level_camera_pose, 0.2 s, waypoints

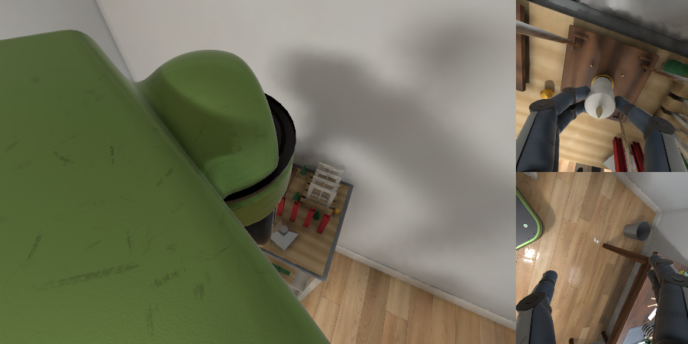R 405 887 -250, 43 90 2, 90 -43 3, 126, tips 0 -75 146, 12 74 147, -12 74 147. L 82 888 668, -3 100 0, 97 3 -24, 32, tips 0 24 145, 12 -25 146, -12 -25 147. Base. Head 68 55. Camera 998, 0 82 58, 100 0 0
R601722187543590502590457503126t500500500i500500500m500500500 L520722417497600500597503476032t500500500i500500500m500500500 B500500500 E500500

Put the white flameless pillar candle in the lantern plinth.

R601722187543590502590457504126 L520724417497600501597503475018t500488496i500511497m500511497 E499500
